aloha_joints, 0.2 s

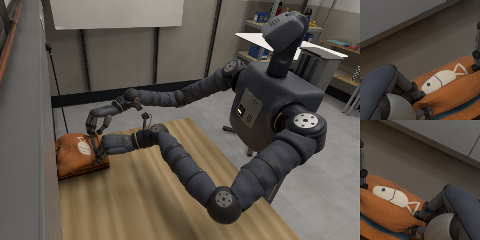R joints 42 29 -33 90 44 -40 16, 699 -116 67, 43 41 -80, 80 23 55, 0, tips 19 38 124, 22 55 127, 2 49 125, -12 47 122, -27 49 109. L joints 64 21 -76 96 -1 -70 90, 672 3 68, 56 -19 -81, -83 -13 -54, 1, tips 19 -35 124, 22 -54 127, 3 -48 126, -12 -47 121, -32 -67 113. Torso joints 550. Base. Camera 617 632 637, -28 -78 -55, -96 27 11
[1.124, 0.368, -1.326, 1.671, -0.015, -1.214, 1.569, 0.01, 0.019, -0.035, 0.124, 0.022, -0.054, 0.127, 0.003, -0.048, 0.126, -0.012, -0.047, 0.121, -0.032, -0.067, 0.113, 0.734, 0.500, -0.579, 1.570, 0.761, -0.694, 0.280, 0.00, 0.019, 0.038, 0.124, 0.022, 0.055, 0.127, 0.002, 0.049, 0.125, -0.012, 0.047, 0.122, -0.027, 0.049, 0.109, 0.550, 0.000, 0.000, 0.000]

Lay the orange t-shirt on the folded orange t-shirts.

[1.124, 0.368, -1.326, 1.666, -0.015, -1.210, 1.570, 0.00, 0.022, -0.076, 0.100, 0.018, -0.027, 0.113, 0.006, -0.035, 0.118, -0.012, -0.047, 0.121, -0.032, -0.067, 0.113, 0.736, 0.497, -0.582, 1.560, 0.764, -0.689, 0.274, 0.00, 0.022, 0.082, 0.098, 0.018, 0.023, 0.111, 0.005, 0.038, 0.119, -0.013, 0.047, 0.122, -0.028, 0.050, 0.109, 0.550, 0.000, 0.000, 0.000]
